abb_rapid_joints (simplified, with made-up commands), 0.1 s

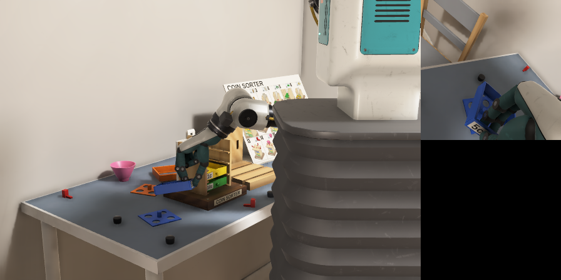R joints -27 20 128 9 -60 23, 323 -280 107, 6 10 -99, 99 -13 5, 0, tips 15 38 124, 24 52 125, 6 53 125, -10 42 56, -22 42 51. Torso joints 444. Base. Camera 256 935 516, 2 -97 -24, -100 -1 -1
MoveAbsJ [-26.6,19.7,127.9,9.0,-60.1,22.8], v10, fine, tool0;
g_MoveTo 0.0;
Set_thumb [14.7,37.8,123.8];
Set_index [24.0,52.0,125.3];
Set_middle [5.6,53.2,125.3];
Set_ring [-10.4,42.3,55.8];
Set_little [-22.0,41.5,50.6];
Set_torso [443.7];
Set_base [0.0,0.0,0.0];

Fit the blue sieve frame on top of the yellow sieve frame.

MoveAbsJ [-37.2,21.1,134.0,4.6,-58.7,30.3], v500, fine, tool0;
g_MoveTo 0.4;
Set_thumb [16.0,47.9,120.3];
Set_index [22.0,46.3,123.3];
Set_middle [5.5,49.0,123.0];
Set_ring [-10.6,42.6,55.6];
Set_little [-21.2,40.7,51.3];
Set_base [0.0,-0.1,0.0];
